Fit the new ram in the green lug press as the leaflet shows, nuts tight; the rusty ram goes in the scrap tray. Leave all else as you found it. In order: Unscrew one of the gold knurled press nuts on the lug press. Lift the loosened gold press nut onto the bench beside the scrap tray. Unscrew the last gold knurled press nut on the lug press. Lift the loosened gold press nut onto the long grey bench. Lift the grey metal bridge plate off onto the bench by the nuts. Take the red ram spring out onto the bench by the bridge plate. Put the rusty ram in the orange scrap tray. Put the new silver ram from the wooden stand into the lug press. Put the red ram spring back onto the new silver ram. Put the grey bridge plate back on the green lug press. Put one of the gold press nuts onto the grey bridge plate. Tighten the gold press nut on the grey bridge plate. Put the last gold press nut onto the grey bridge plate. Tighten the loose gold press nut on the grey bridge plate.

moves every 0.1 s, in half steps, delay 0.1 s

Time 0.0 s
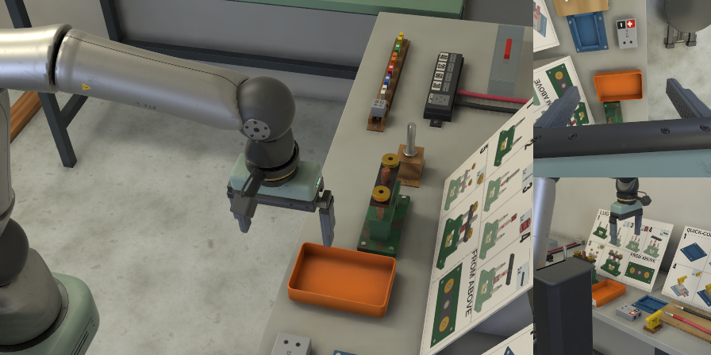C545 R489713433506600503406505533110e398643450

hold
B505500500
B518500500
B533500500
B543500500
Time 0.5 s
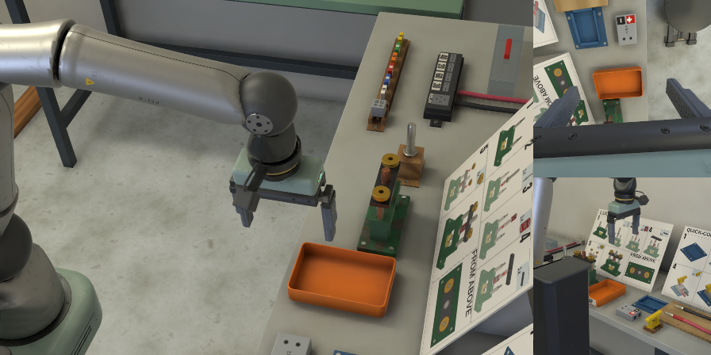C545 R491713438506600503406505533110e399643453

B542500500
B532500500
B515500500
hold
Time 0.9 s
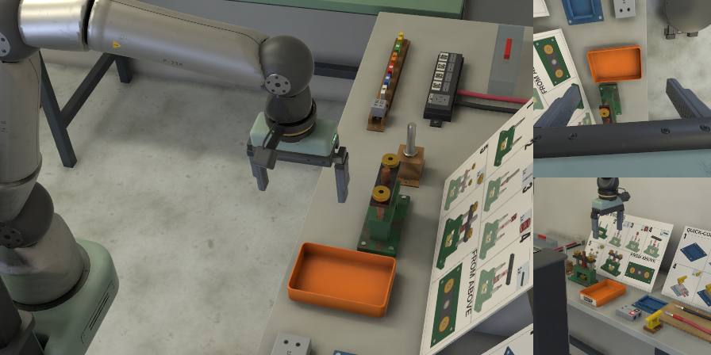C545 R496713454506600503406505533110e404643469

hold
hold
hold
hold
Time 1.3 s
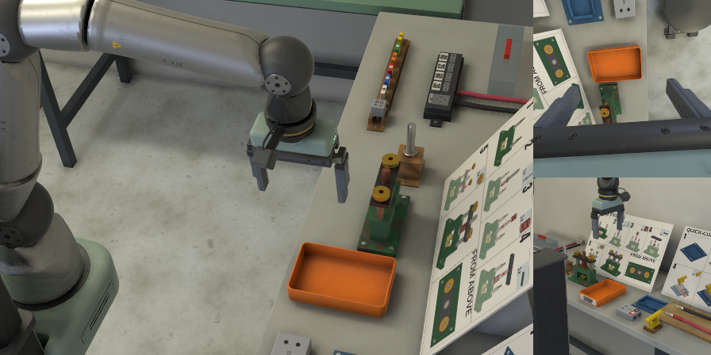C545 R496713453506600503406505533110e404643470

R517514519501508502490
R536530539501518502476
R551542552499524503500
R556546559499528503485
